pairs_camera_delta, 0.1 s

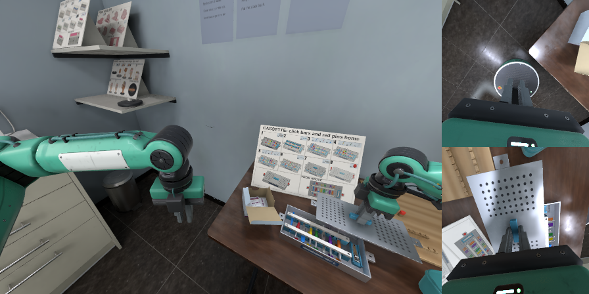R 440 221 463, 0 86 51, -52 43 -73, 13. L -93 182 384, 1 86 50, 100 -1 1, 13. Base. Camera 1301, 0 -86 -50

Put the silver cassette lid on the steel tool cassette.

R: position x=-56 y=+6 z=+21 rotation rx=+0.0 ry=-0.2 rz=+0.5 grip=-13 | L: position x=+0 y=+0 z=+0 | base forward=+0 left=+0 turn_left=+0.0
